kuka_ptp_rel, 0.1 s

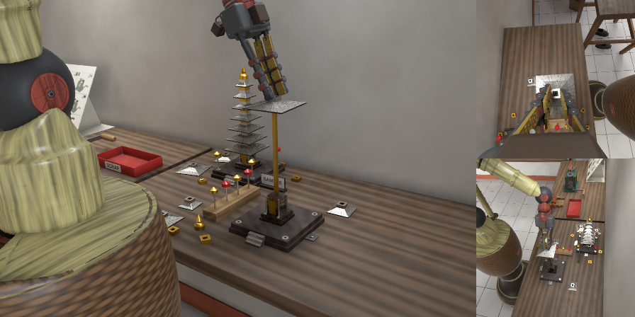R joints -2 -7 34 102 -29 56 111, 493 -97 324, -1 -41 -91, -100 3 -1, 19. Torso joints 253. Base. Camera -257 -604 514, 73 59 -35, 61 -79 -5

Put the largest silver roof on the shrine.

PTP_REL {A1 -0.02, A2 0.40, A3 0.60, A4 0.10, A5 -0.38, A6 -0.94, A7 0.67}
GRIP(0.3)
